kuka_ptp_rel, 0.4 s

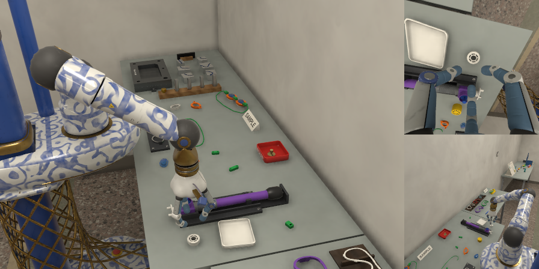R joints 105 62 58 104 -64 55 -172, 267 -414 79, 1 1 -100, -90 44 0, 43, tips 0 -30 147, 26 15 147, -25 15 147. Torso joints 558. Base. Camera 47 -1231 819, 26 82 -50, 94 -33 -5

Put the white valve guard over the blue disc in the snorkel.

PTP_REL {A1 -1.72, A2 3.53, A3 -3.67, A4 -3.76, A5 -1.28, A6 -2.25, A7 3.44}
GRIP(43.4)
